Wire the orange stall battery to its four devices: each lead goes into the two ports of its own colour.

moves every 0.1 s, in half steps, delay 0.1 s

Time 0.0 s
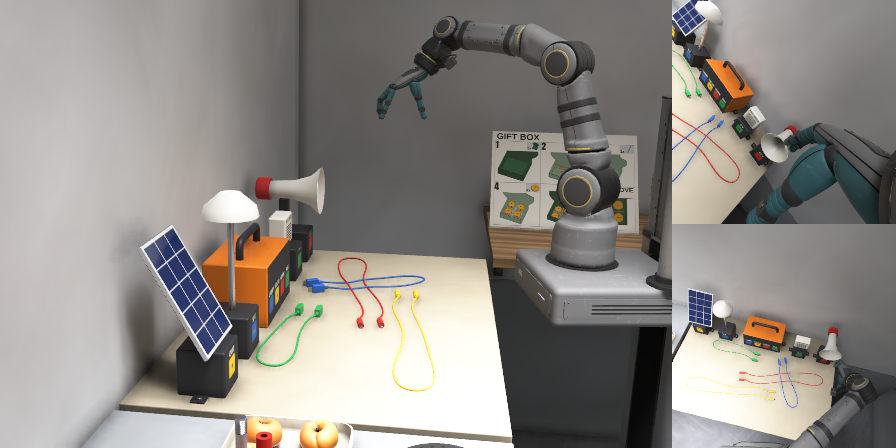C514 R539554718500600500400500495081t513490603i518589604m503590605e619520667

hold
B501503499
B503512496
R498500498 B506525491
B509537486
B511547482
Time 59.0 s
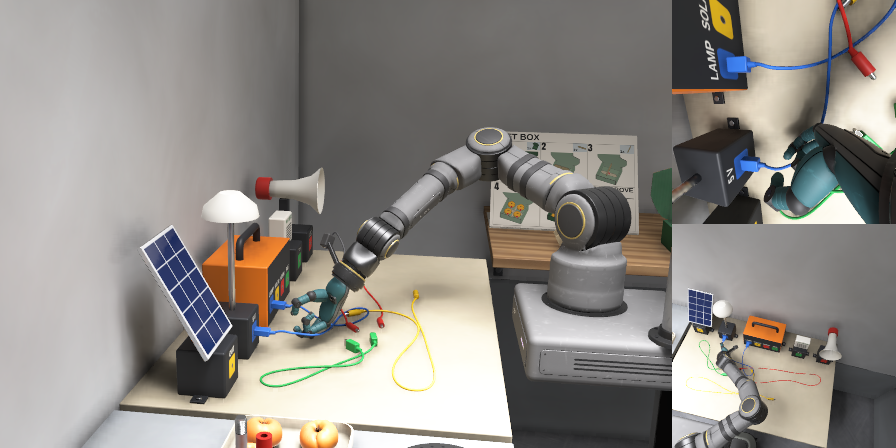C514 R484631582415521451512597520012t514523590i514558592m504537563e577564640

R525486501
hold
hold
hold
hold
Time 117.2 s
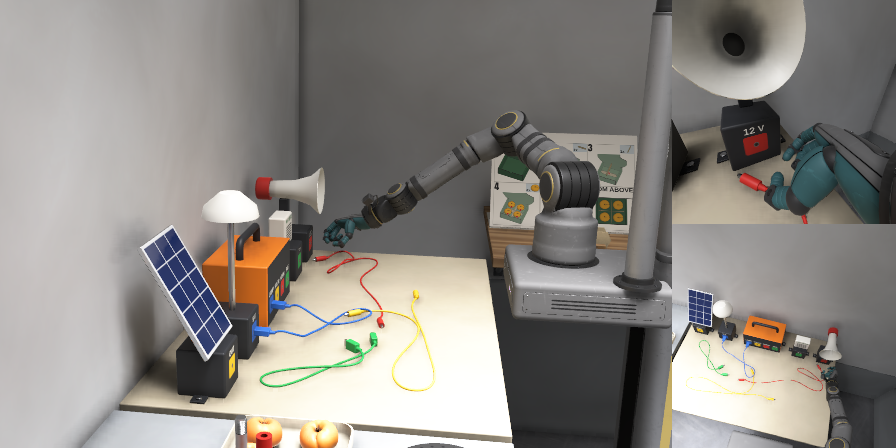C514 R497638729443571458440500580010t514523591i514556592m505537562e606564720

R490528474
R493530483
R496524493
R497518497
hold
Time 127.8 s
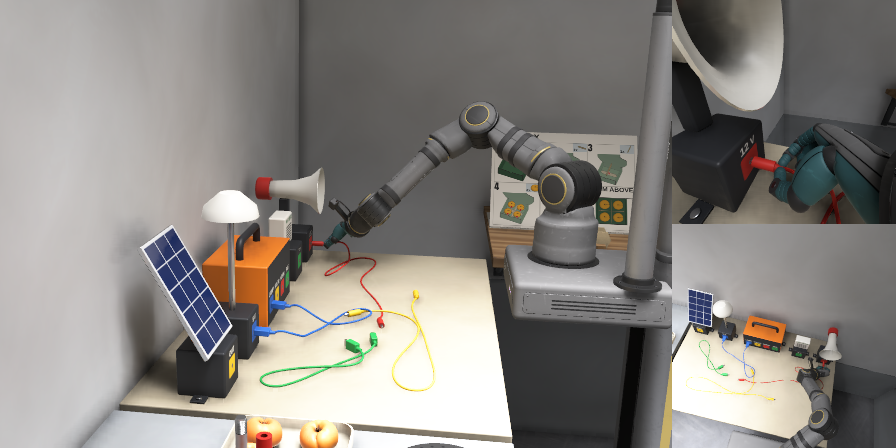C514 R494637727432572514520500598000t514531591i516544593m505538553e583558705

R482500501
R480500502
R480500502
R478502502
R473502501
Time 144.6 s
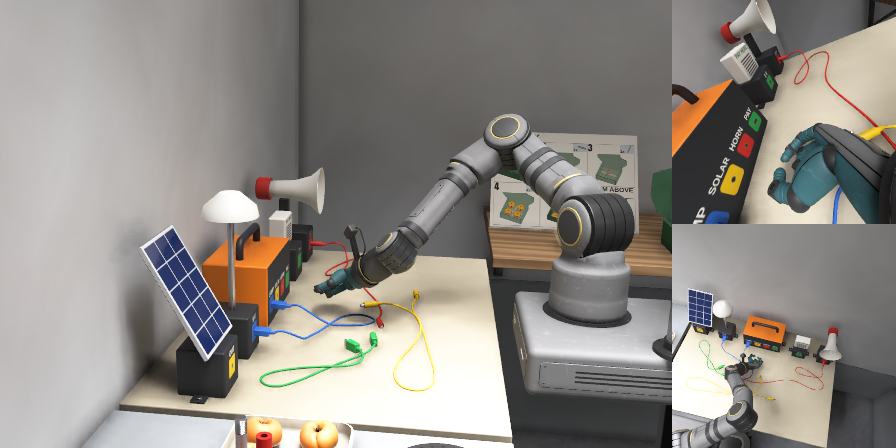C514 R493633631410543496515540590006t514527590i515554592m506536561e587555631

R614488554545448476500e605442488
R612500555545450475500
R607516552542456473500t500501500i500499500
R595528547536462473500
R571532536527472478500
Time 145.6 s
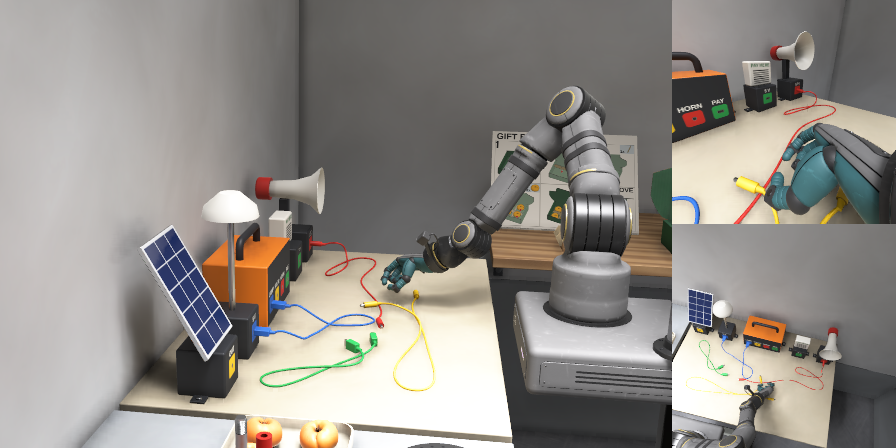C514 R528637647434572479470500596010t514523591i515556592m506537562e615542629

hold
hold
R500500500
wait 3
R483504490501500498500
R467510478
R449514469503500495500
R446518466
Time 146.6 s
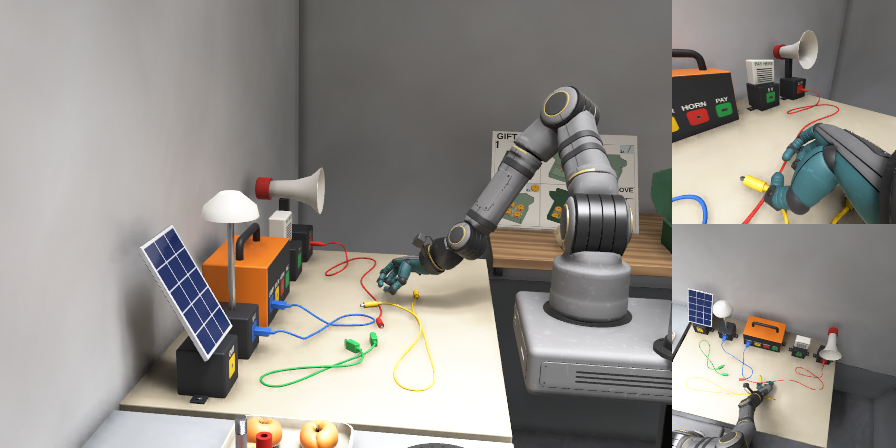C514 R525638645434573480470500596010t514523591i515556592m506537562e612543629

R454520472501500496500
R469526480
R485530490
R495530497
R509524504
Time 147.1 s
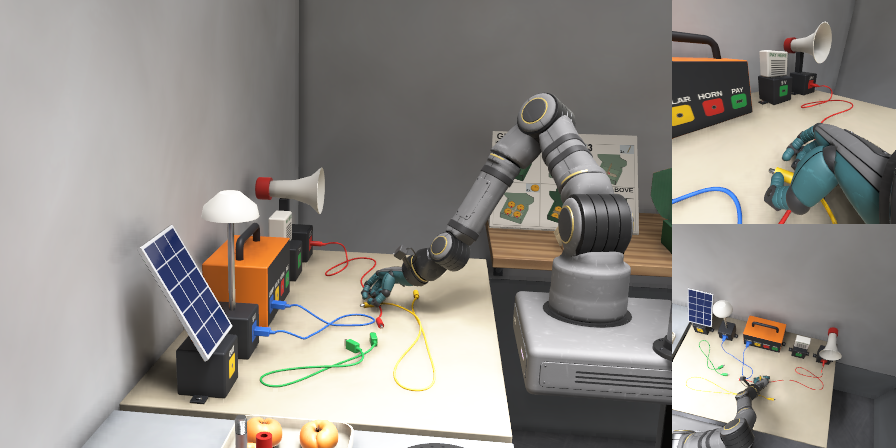C514 R517644640436574480470500595010t514523591i515556592m506537562e601546631

R521512508
R531510508500500500500m499500502
R534504509
R531502508
R528500509m500500501
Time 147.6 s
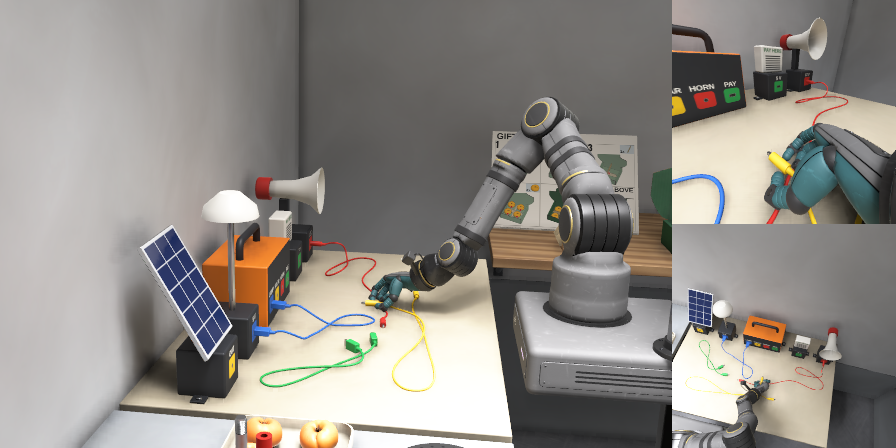C514 R522646642436574480470499595009t514524591i515556592m505537562e604548633

R512498505t500499500i500500499m500500501
R498498501
R493498498
hold
R498498499
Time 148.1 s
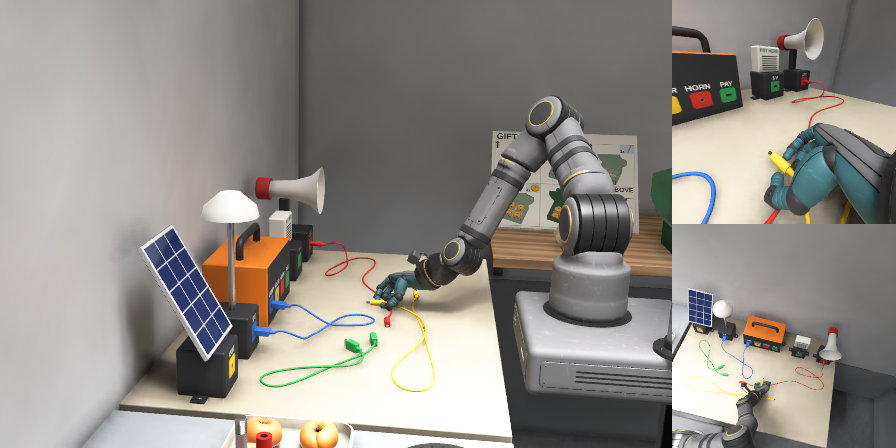C514 R524646642436574480470500596010t514523591i515556591m505536563e606547633

hold
hold
hold
hold
hold
Rm500500499
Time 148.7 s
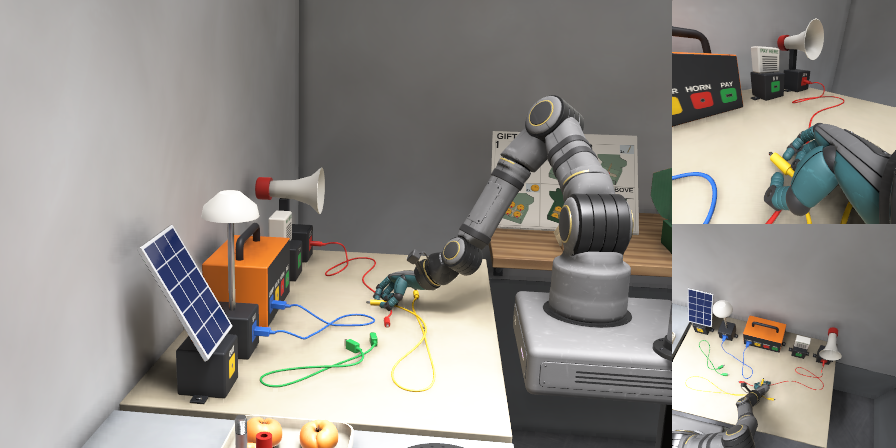C514 R524645642436574480470500596010t514523591i515556591m505536563e606547633

hold
hold
hold
R500496500500502500500
R500490500500506500500
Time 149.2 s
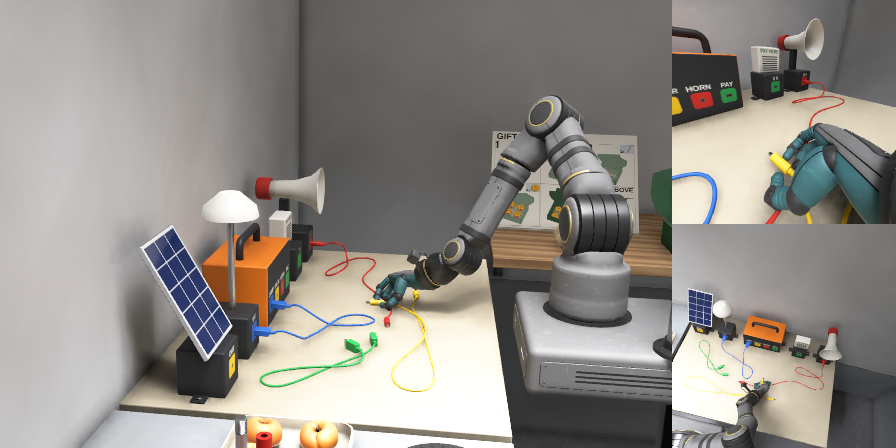C514 R524645642436574480470500596010t514523591i515556591m505536562e606547633

R504490501499518498500e489488491
R508494500499532498500e478488488
R513498500499542498500e468492489
R512500499501546498500e461496488
R513498500501546498500e462500492
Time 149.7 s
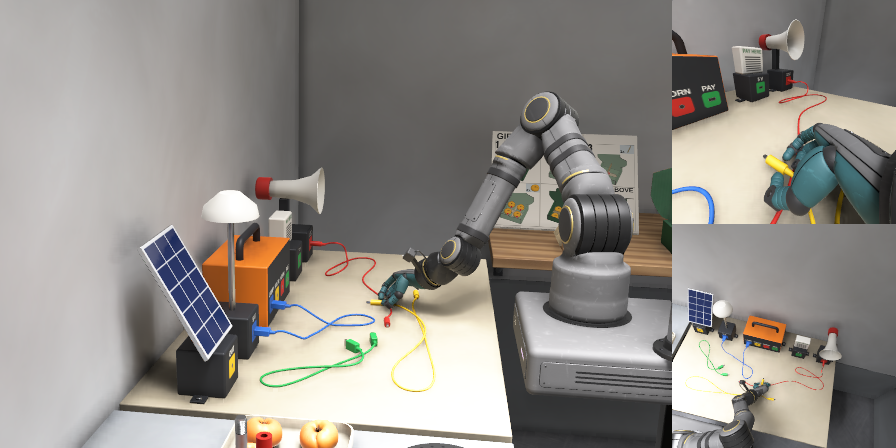C514 R525644643434574493489500599010t514523591i515556591m505536562e603545631

R510502499501544496500
R509506502499532498500
R504512501499518498500
hold
hold
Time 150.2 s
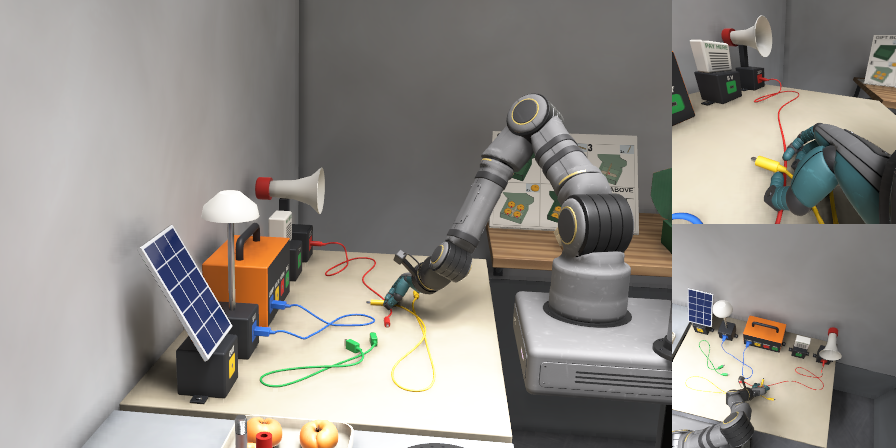C514 R527645643435575509514500599010t514523591i515556591m505536562e596546630

hold
Ri499500501
hold
hold
R500502500500502500500
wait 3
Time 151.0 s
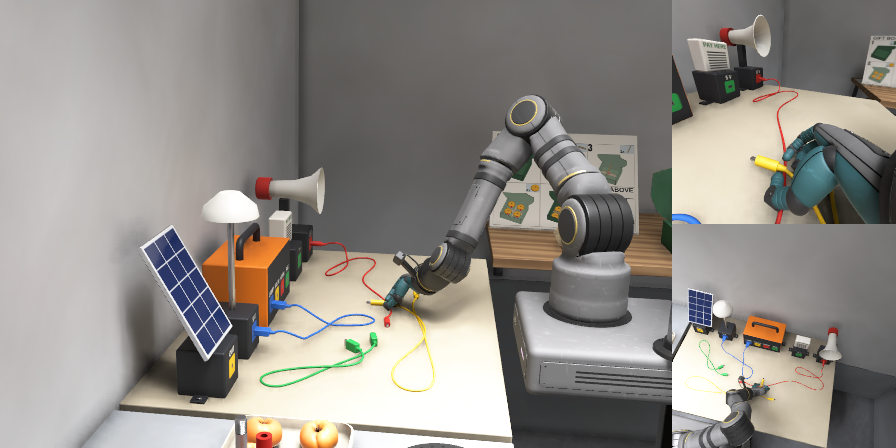C514 R527645644435575510515500599010t514523591i515555591m505536562e595547630

R500504500t500505500i500495501
R501504502i500495500
hold
Ri500501500
hold
Rt500501500
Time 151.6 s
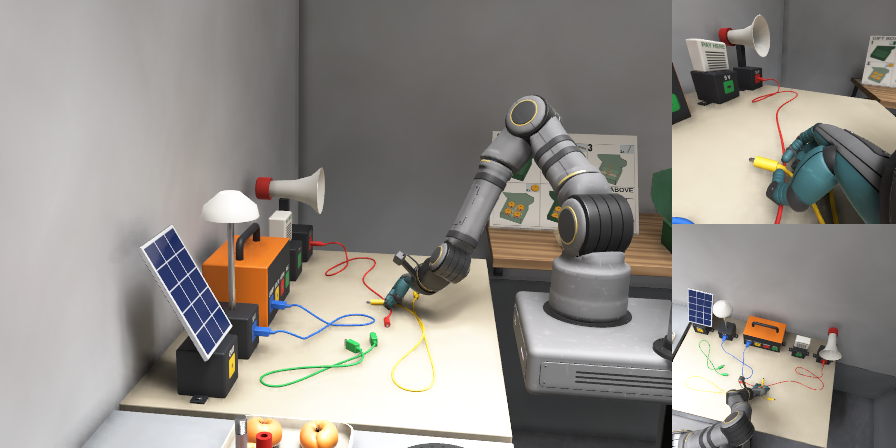C514 R528645644435575510515499599004t514528591i515553591m505536562e595547630

Rt500502500
Rt500503500
Rt500503500
Rt500503499
R500496500
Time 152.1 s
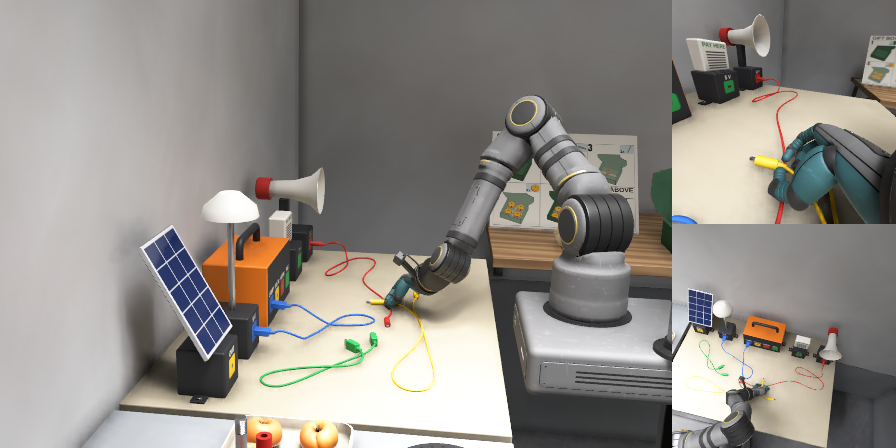C514 R528646644435575510515500599002t515531591i515554591m505536562e595547630

R500488500t500503500
R500476500
R498466501t500502500
R498460499t500503500
R500460500t500503500
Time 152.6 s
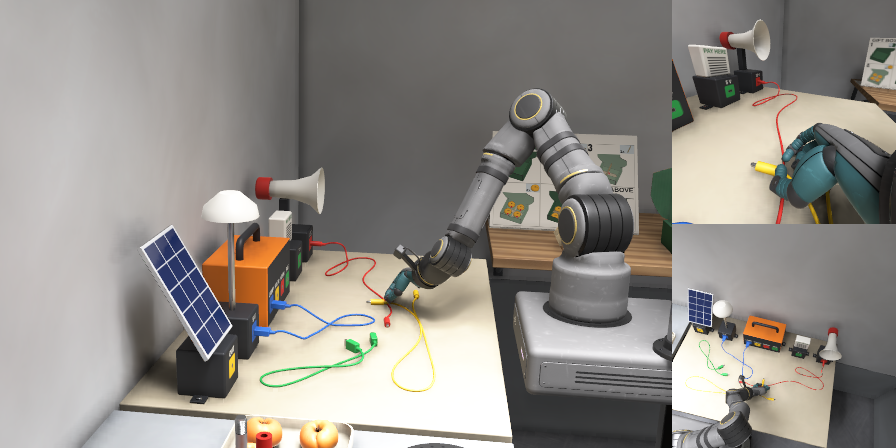C514 R528641644435576510515500599000t515534590i515554592m505536562e596544628

R500466500
R500476500t501506496i501490496m500500499
Rt500501500i500497500m500500501
R498494501i501495500
Ri500497501
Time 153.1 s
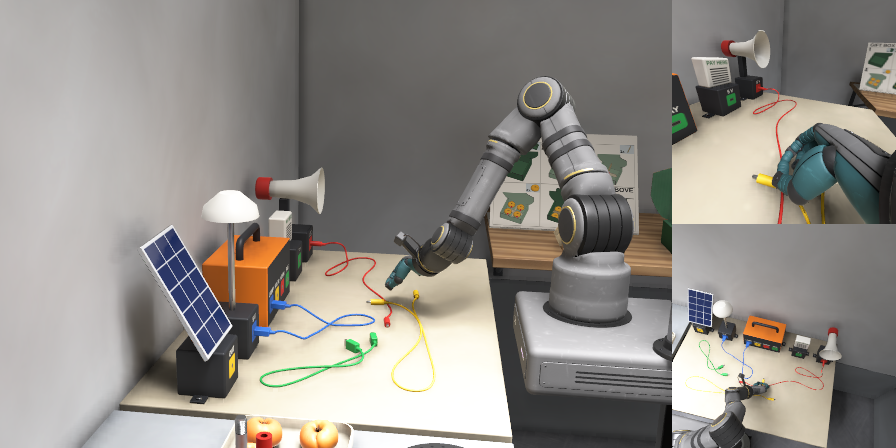C514 R528636644435576510515500599000t515538589i515550591m505536562e599538623

Ri501495501
Ri501495500
R498500501499500498500t500494500i500501500
R496502501500498492500t500489500i499507499
R492504502497496484500t499486500i498511499
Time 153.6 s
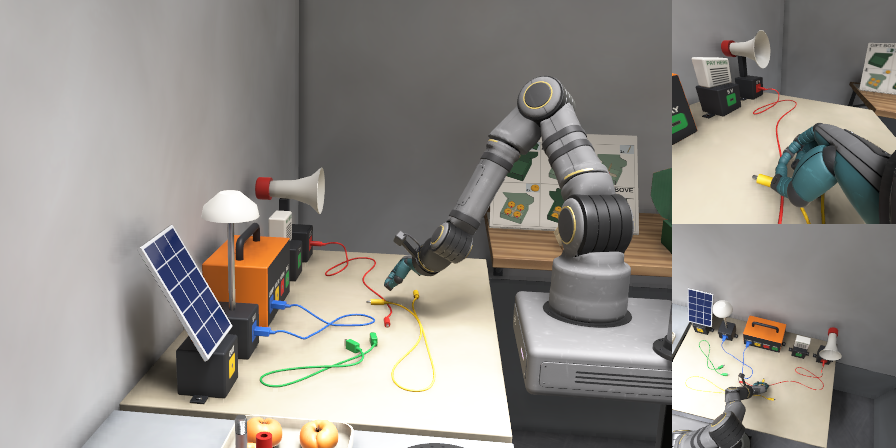C514 R528636644436576510515500599000t515534591i516547592m505536563e599537623

R487508504497496476500
R483510505497496468500e480496489
R481512506496496464500t500497500e474500491
R483512505496494464500i500501500
R484514503495494468500
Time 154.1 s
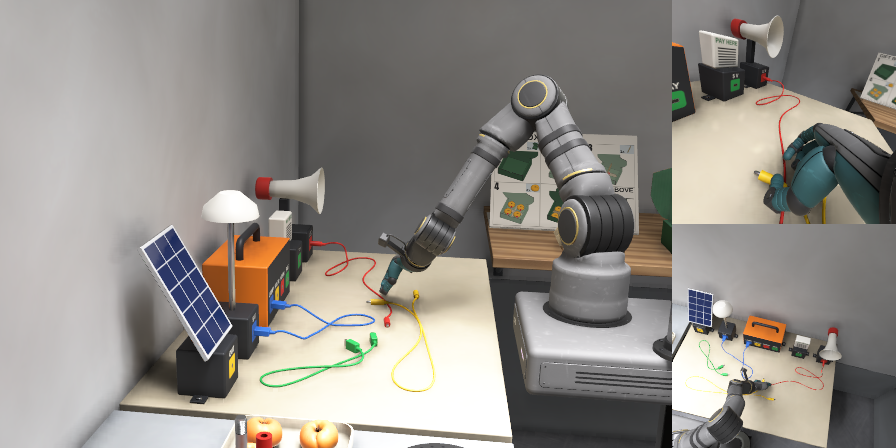C514 R525638645452588506512499599013t514521591i514557592m505536563e595537621

R486518502497496474500
R490526503497498482500
R494532502
R499532502
R500526500
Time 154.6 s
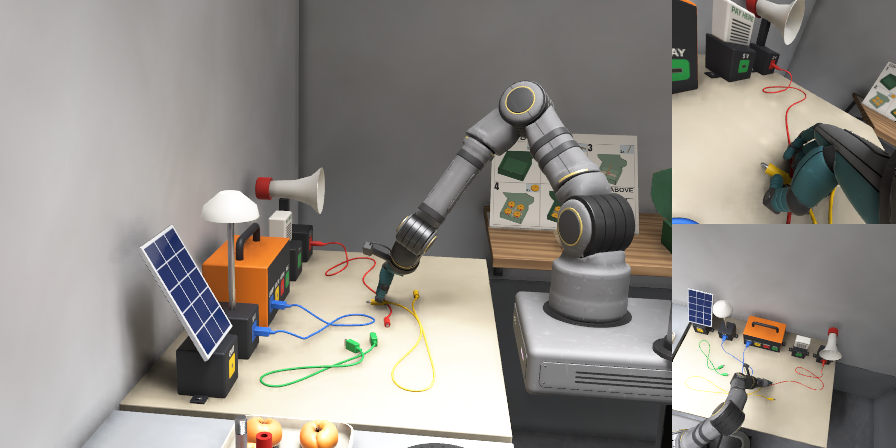C514 R523643645466594503509500600013t514521591i514558592m505536563e590539621

R500516500
hold
hold
R500500500
hold
hold
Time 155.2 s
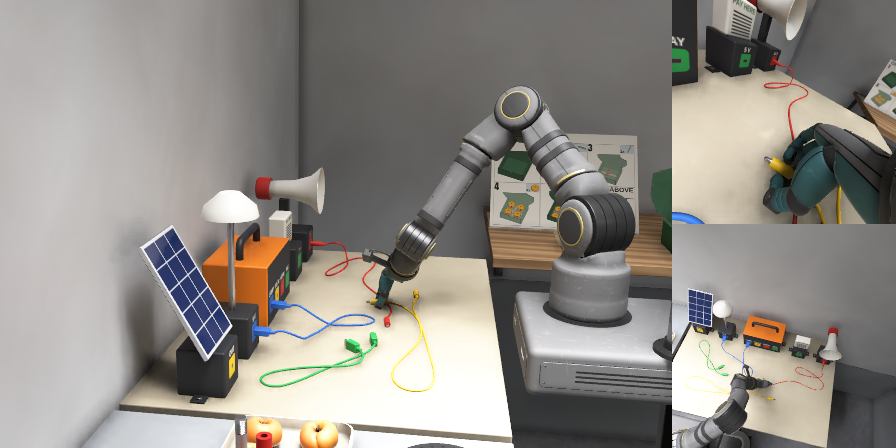C514 R523646645466594503509500600013t514521591i514558592m505536563e588542623

Rm501500499
hold
hold
hold
R500500500t501505500i501495500m499500500
R502502499
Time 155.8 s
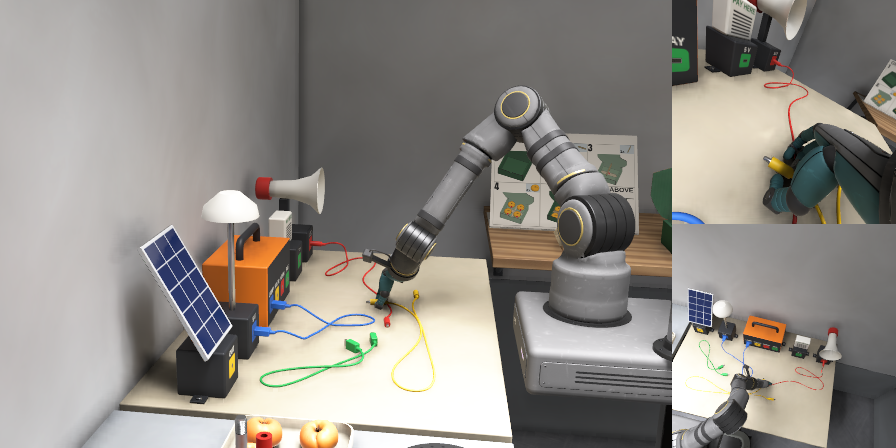C514 R523646645466594503509500600013t514521591i514558592m506536562e588542623

Ri500495500
Ri500495500
Ri500495500
Rt500502500i501495500
Rt499503500i500495500
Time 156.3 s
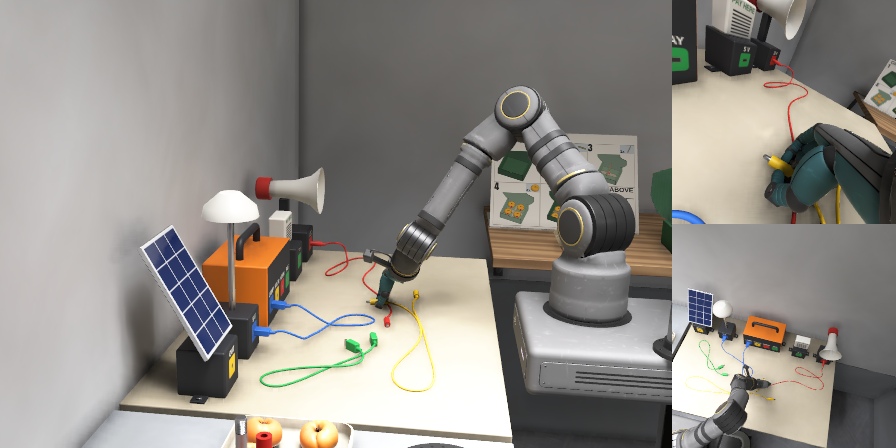C514 R524646645466594503509500600004t515526591i515550592m505536562e588542623

Rt499499500i500499500
Rt500507496i501492495m500500499
Rt502516490i504485488m500500498
R498494501t503522486i505480484m500500497
R500484500t502517490i503485489
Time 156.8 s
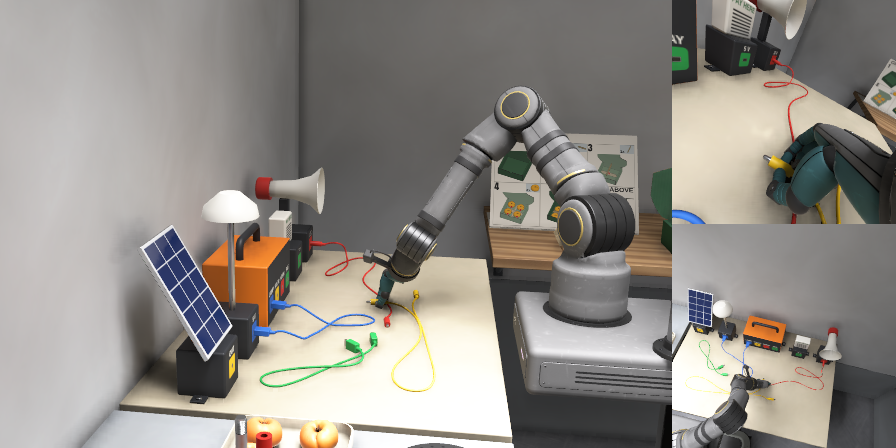C514 R524646645466594503509500600001t515528589i516547590m505536560e588542623

R502472499t502514493i503487493m500500497
R504464499t501509496i502491496
R506460500m500500497
R506460500i501490495
R506466500m501500497
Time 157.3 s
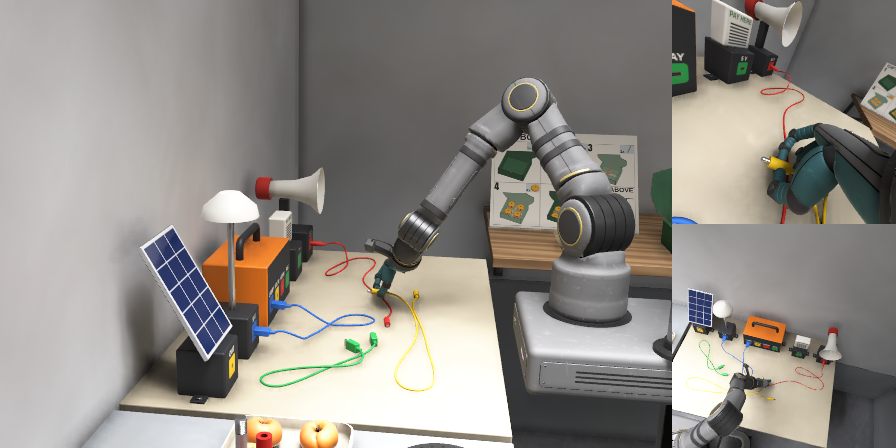C514 R524640645466594503509500600000t514528590i521546591m505536556e590538620

R506476500
R502486499
R502494499t504510495i496491494m500501499
Re506502505
hold
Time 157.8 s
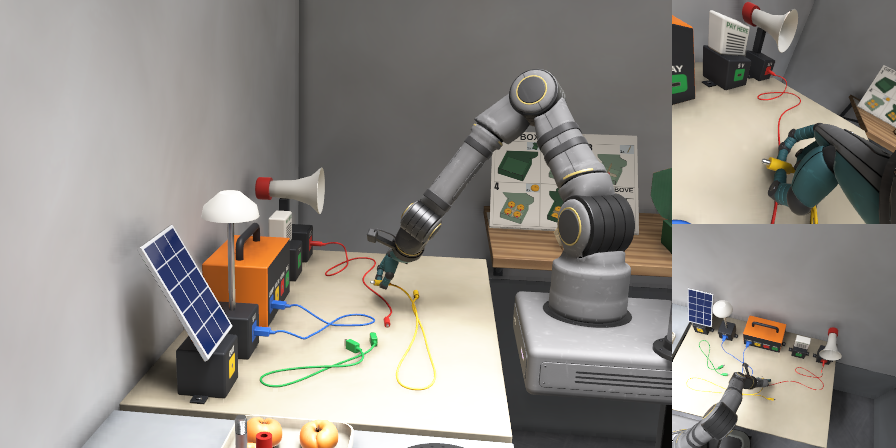C514 R525636645466594503509500600001t514528590i518547591m506537553e593534616

Rt503510495i501491495m500501499
hold
R499500498
R504500484500502500500
R508498464500504500500
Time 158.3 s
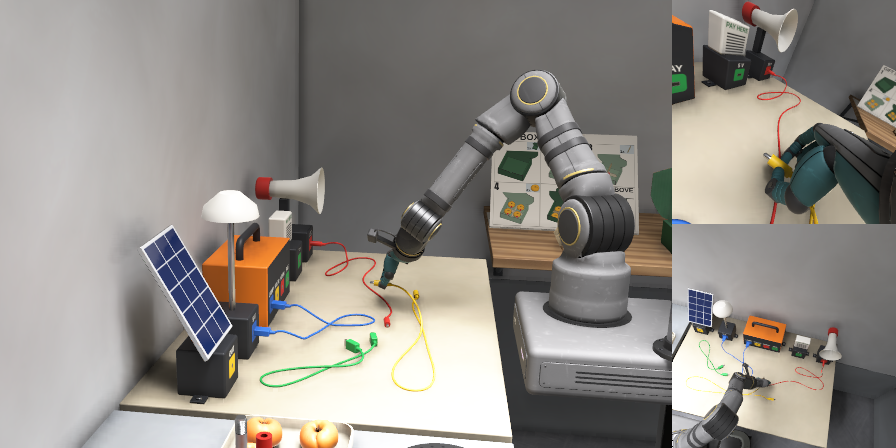C514 R526636645466594503509500600002t517528590i516547591m506538552e593534617

R517496430500508500500
R522496404500512500500
R521496388500512500500
R515498381t501511495i502490494e474494474
R504498378499502498500t501514493i503488492e467502478
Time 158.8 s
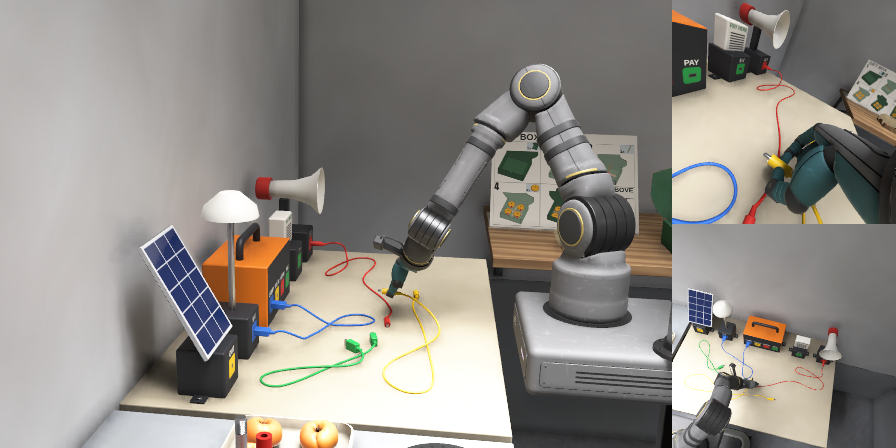C514 R530635627466594506516500599002t517528590i516547591m506538552e591531612

R497500376499498498500t501516492i503486491e458510483
R491500376499496498500t502518490i504484489
R489500376499492498500t501514493i503487492
R488502379499486498500t501509496i502491495
R485502377499480498500
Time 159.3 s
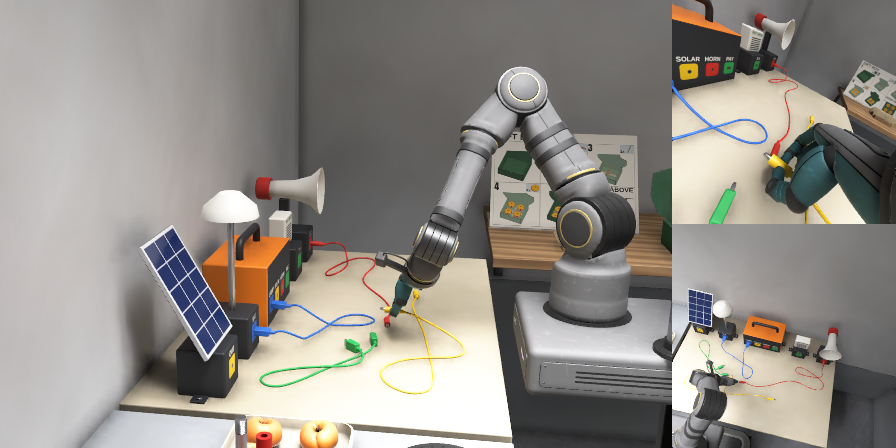C514 R529635600467594505514499599001t517529590i516547591m506538552e582533607

R486502379498472501500e450522471
R483504378498468501500e451524468
R484504380498464501500e453524466
R480504381501462502500e452524458
R476506388501460502500e457524458
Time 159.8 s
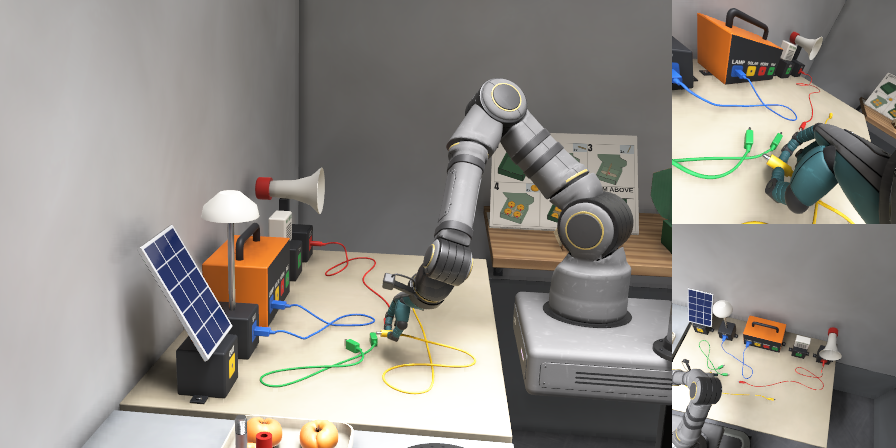C514 R526636573467594498492500600002t517528590i518547592m506538552e571537600

R472510398498458501500e462526461
R466514410498456501500e468524470
R462516419498456501500t501512493i500488492e471524473
R459518424500456500500t502515492i501486490e472526477
R459518431498458501500t502517490i502484488
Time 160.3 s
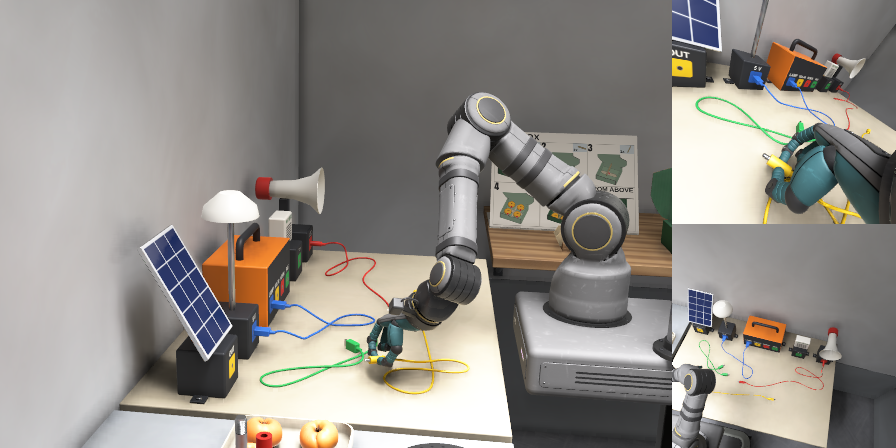C514 R519639552468594487461499592002t517528590i517547591m506538552e562543591

R465520444498466501500t502519489i503483488
R471522458498474501500t502520487i504481486
R480526473500484500500t502521486i505481485
R483526484500490500500t502518490i504483489
R489524491t501513493i503487492m500500499
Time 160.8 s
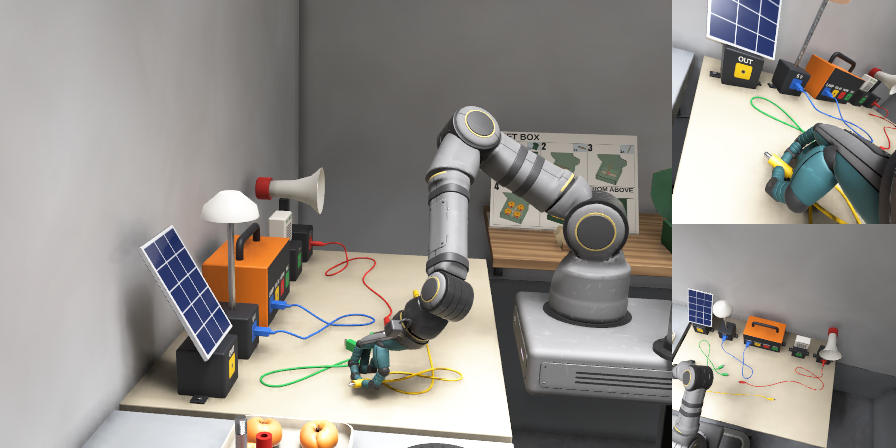C514 R512644541472594481442500581001t517529590i516547591m506538552e557548587

R493516496t500509496i502491495
R495510497498498501500
Ri502490494
Rt501511495i501489493m500500501
Rt501513493i501487491
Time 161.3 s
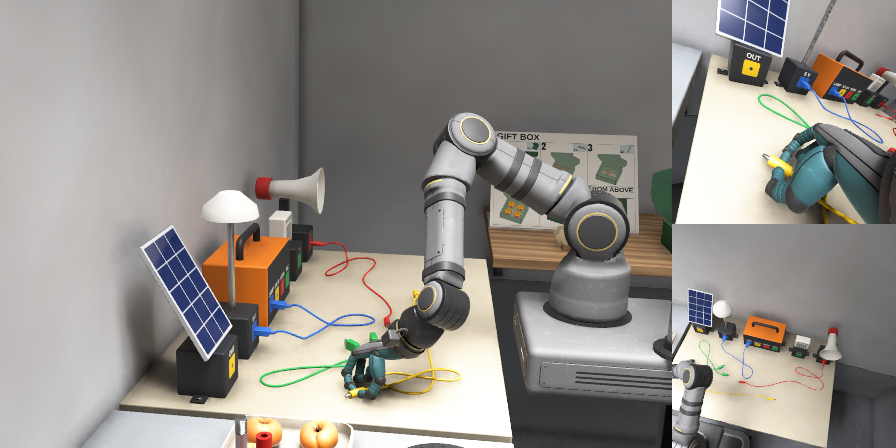C514 R511646539472594479440500580002t517528590i516547591m506538552e555551586

Rt501515491i503485490
Rt502517490i504484489
Rt502519489i504482487
Rt502521487i504480485
hold
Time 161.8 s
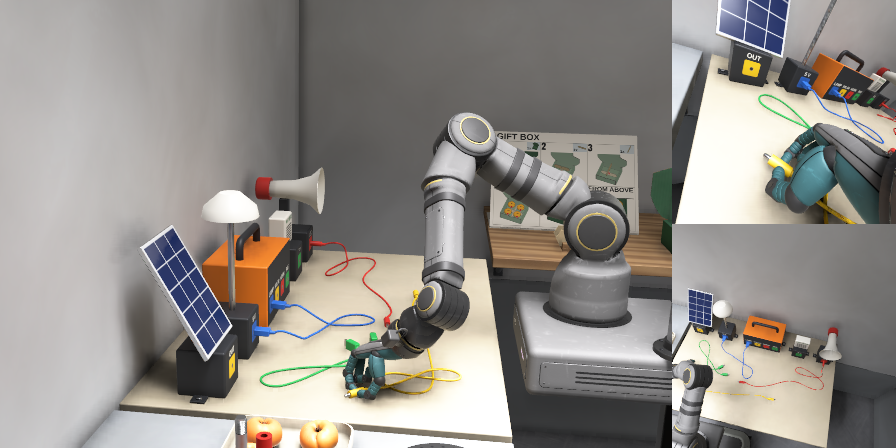C514 R511646539472594479440500580001t517529590i516547591m506538552e555551586

hold
Rt501511494i502489493
Rt500499500i500499500
Ri500501500
Rt500499500
Rt500499500i499502500
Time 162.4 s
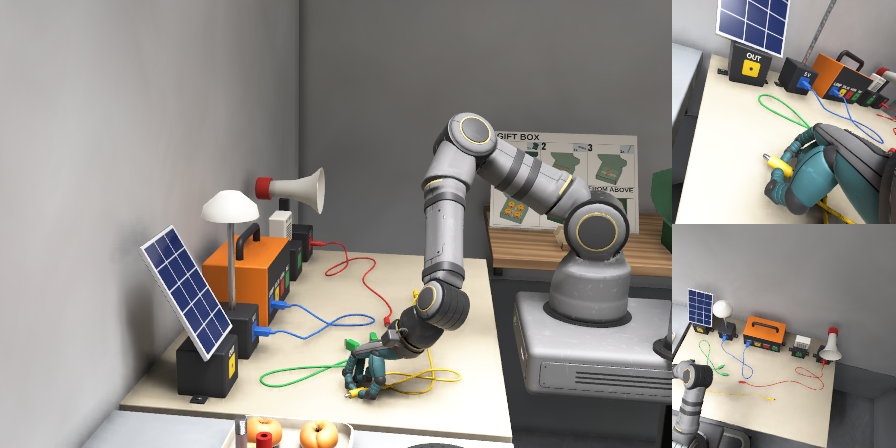C514 R511646539472594479440500580004t517527590i516548591m506538552e556551586

R501500502t500498500i499503500
Rt499494501i499508500m500499504
Rt498494501i499509500m500498506
Ri499508501m500498506
Rt497497501i499503501m500500505
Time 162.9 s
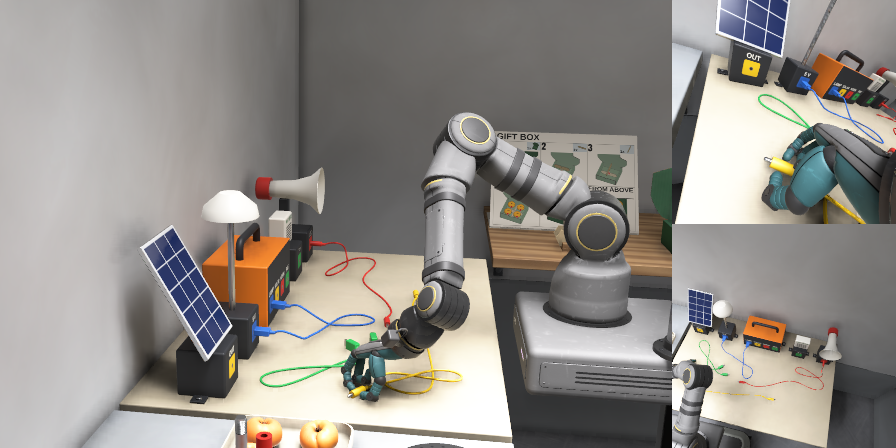C514 R511646539472594479440500580012t516522590i515556591m506536557e556551586

Rt498502500i500499500m499501504
Rt499509497i501492497m500501501
Rt501516494i503485493m500500498
Rt502517492i503484492
R501498502499500502500t500495501i499506503m500500502
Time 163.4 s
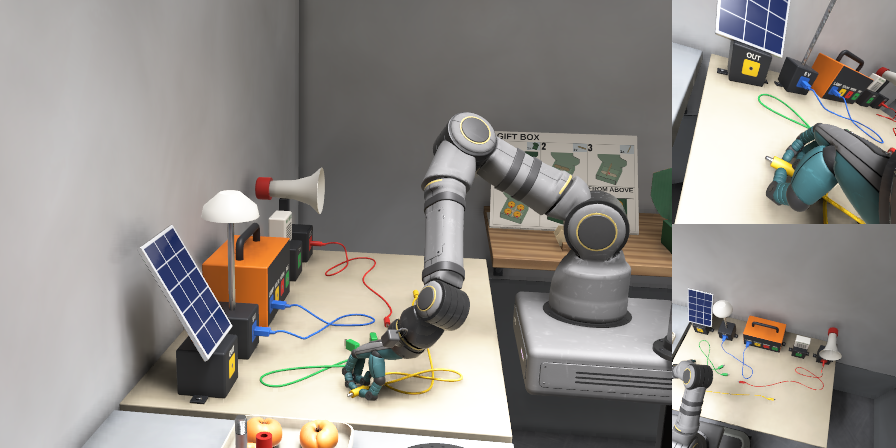C514 R511647539473594479440500580002t515529588i516550588m506537559e556551586

R503494503497502505500t499493503i498507504m500500504
R506494505493502512500t499491503i498508504m500500502
R509496508485504521500t499496502i499504501m500500502
R514498513479504529500t500499501i500500499
R517500514477504534500t500501500i500499499
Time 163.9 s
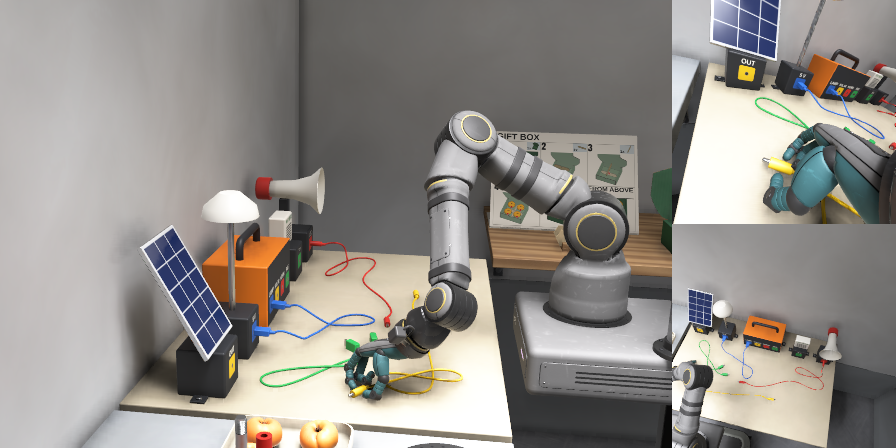C514 R512646540464590475442499581012t514522591i514557592m506536562e556550587

R516502512478504531500i500499500
R513504509483504526500
R508504506488504516500
R505502503494502508500
hold
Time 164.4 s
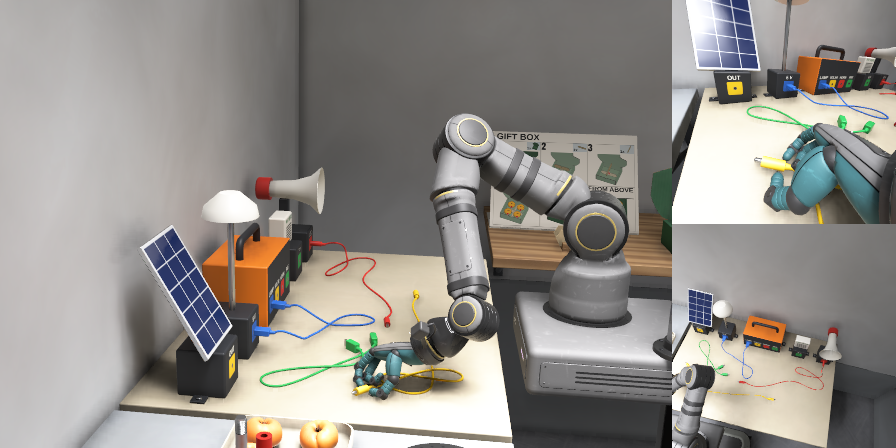C514 R514646542447577465444499583011t514523591i514556592m506536563e555552588

hold
Rm499500500
hold
Ri500499500
hold
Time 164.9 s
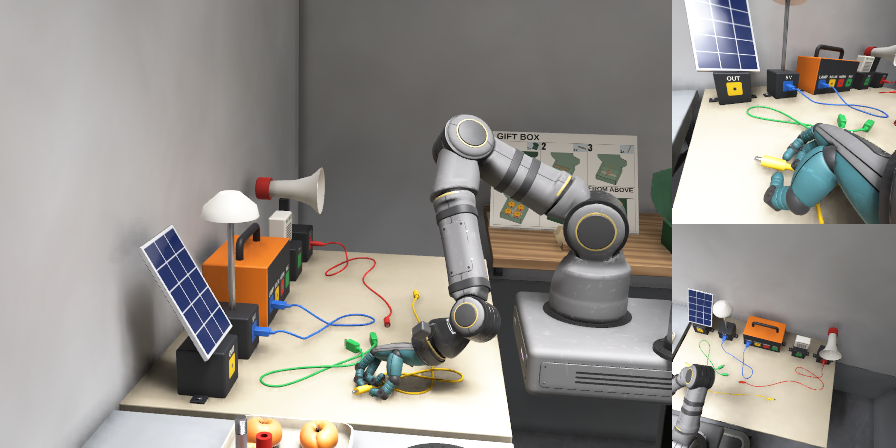C514 R514646542447577465444500583010t514523591i514556592m505536563e555552588

Rm500501499
hold
hold
hold
Rm501500501
R499498502t500501500
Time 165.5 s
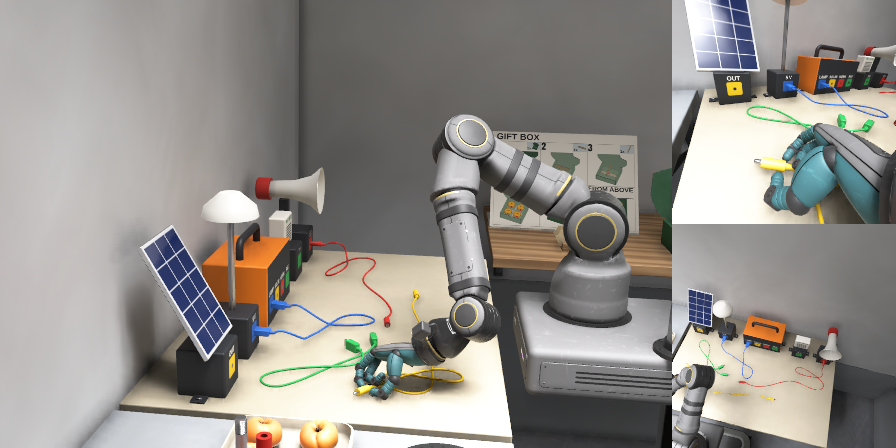C514 R514646542447577465444500583011t514523591i514555592m505537561e555552588

R499492502
R499488502500496500500m500500501
R501486504500488500500
R502488508499480502500e516482527
R501494512498470501500e521482536
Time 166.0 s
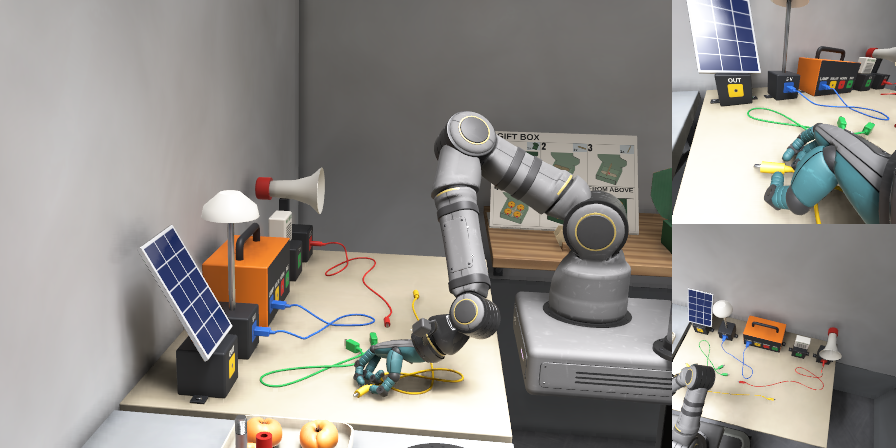C514 R514644542448577463442499582010t515524591i514555592m506537563e556550589

R502498514498466501500
R504502513500466500500
R503506512500474500500t500499500
R502510508500484500500
R499510504
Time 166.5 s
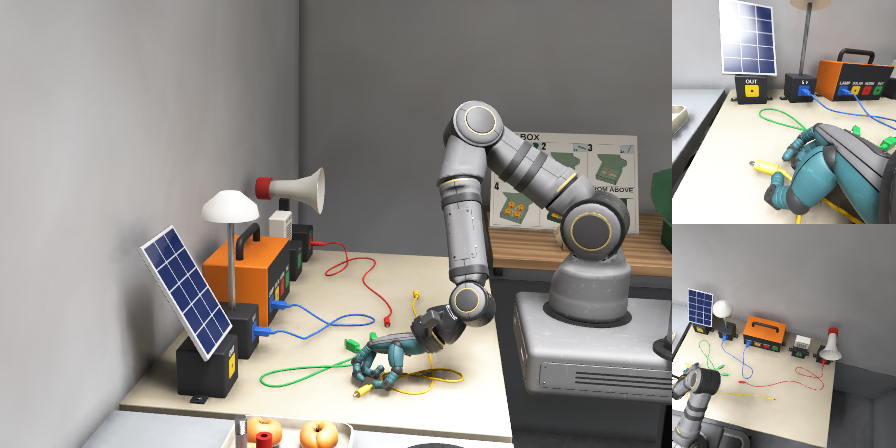C514 R515644544457577452425499567010t515524591i514555592m506537563e561547596

R500508500
hold
hold
hold
hold
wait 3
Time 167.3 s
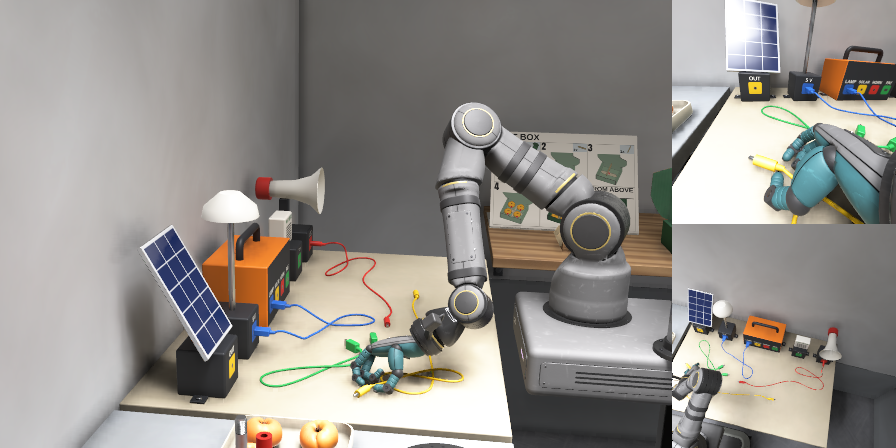C514 R515646544458577451423500564010t514523591i514555592m506537563e560548596

hold
Rt500505500i500495500
Ri501495500
R498500501i501495500
Ri501495500
Rt500501500i500495500
Rt500501500i500495500
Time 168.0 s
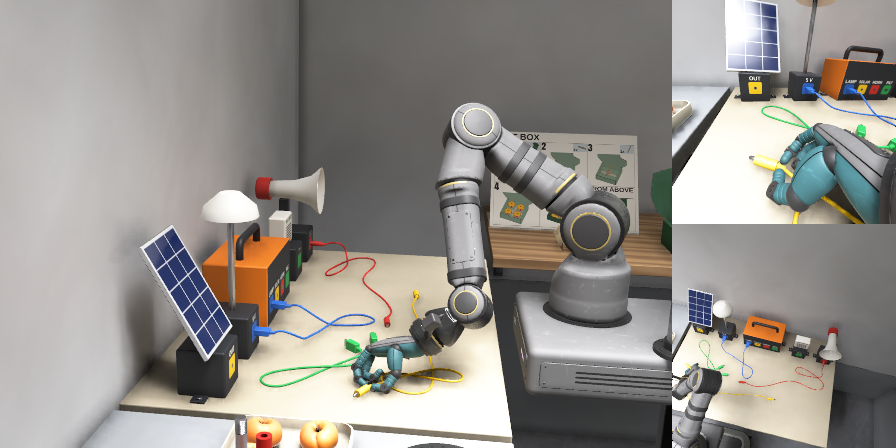C514 R515646544458577451423500564002t515528591i516549592m506537563e560548596

Rt500503500i500495500
Rt501502498i501497498m500500499
Rt502511493i503489492m500500498
Rt503519487i505482485m500500497
Rt503523484i505480482
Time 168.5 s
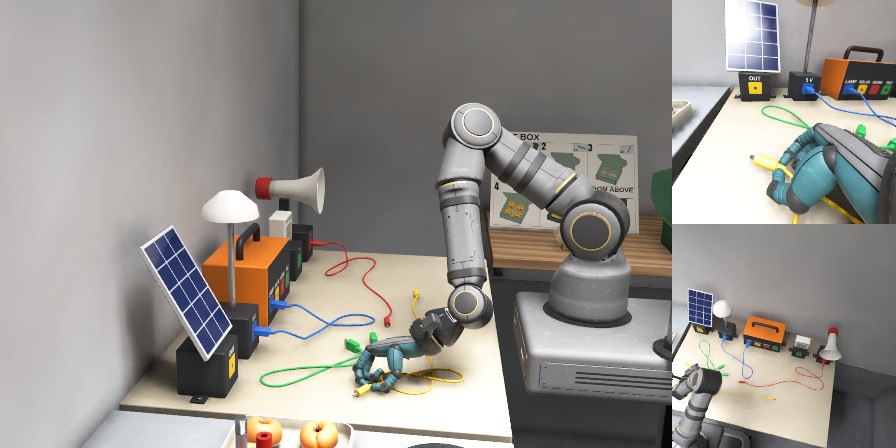C514 R515646544458577451423500564001t515528590i515546592m506537561e560548596

Rm500500497
Rt503524484i506478481
Rm500500497
hold
hold
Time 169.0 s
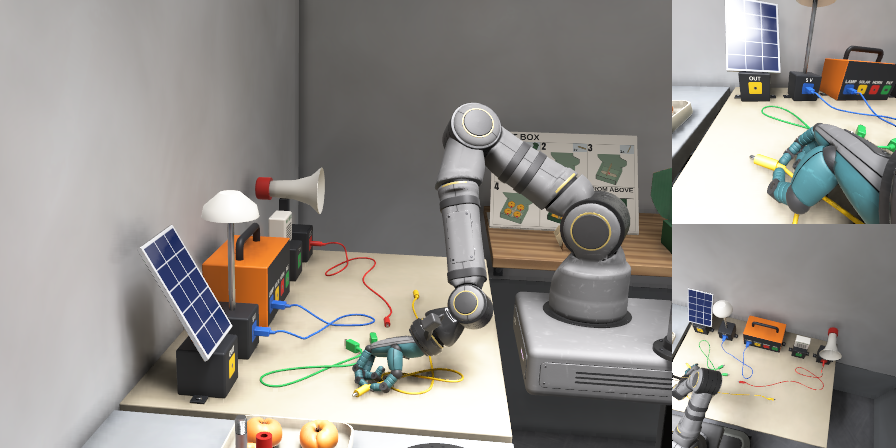C514 R515646544458577451423500564000t515529591i515547593m506537557e560548596

Ri506477480m500500498
hold
R501496502
R501490502i506477479m500500498
R501482502
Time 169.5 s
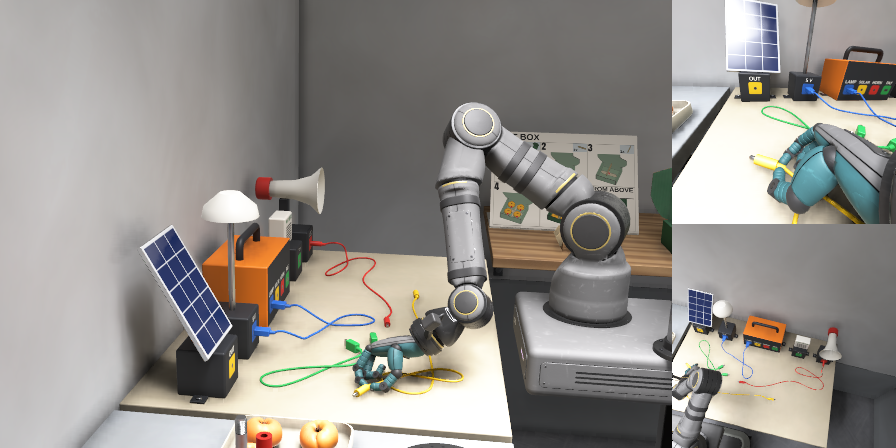C514 R515646544458577451423500564000t515529591i515547594m506537555e560548596

R500472500
R500464500
R500458500
R499460502
R501468502
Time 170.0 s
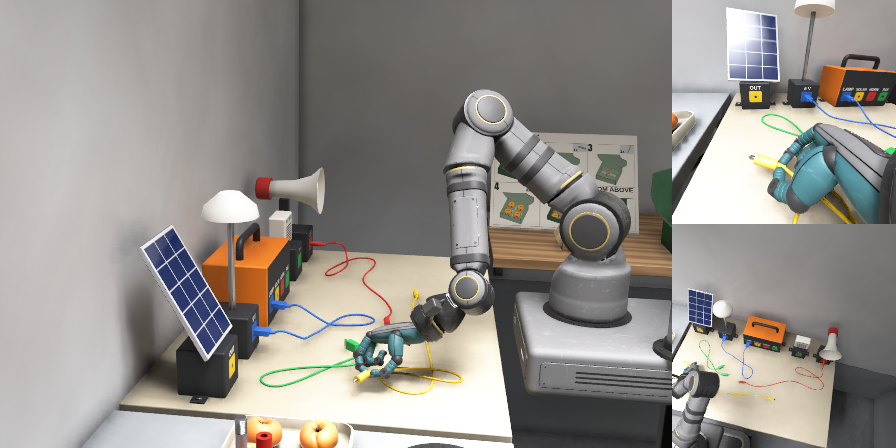C514 R515639544458577451424500564000t515529591i515547594m506537554e564542596

R501480502
R500490500
Rt502522485i506477478m500501499
R498498501
hold
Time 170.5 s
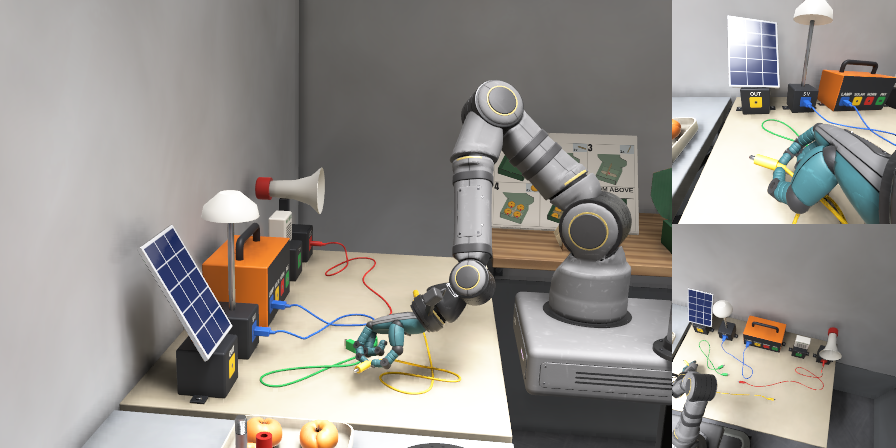C514 R515635544458577451423500564000t515529591i515547594m506538553e568538595

hold
R492492500496506501500
R481484499492514500500
R463478496482530497500
R448478494477544492500e486512496
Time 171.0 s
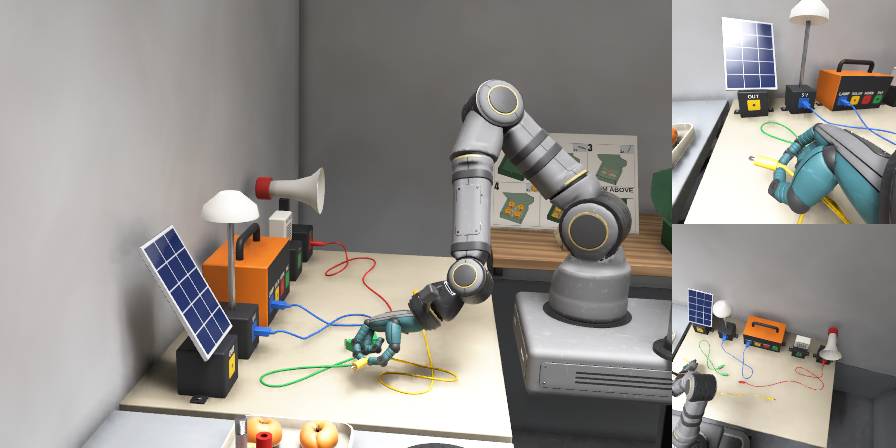C514 R513634544456575451427501568000t514529591i515547594m506538553e568538595

R435486492471556487500
R429494492469562486500
R427504492468566484500i506477477
R425510493468566482500
R422516496466566483500
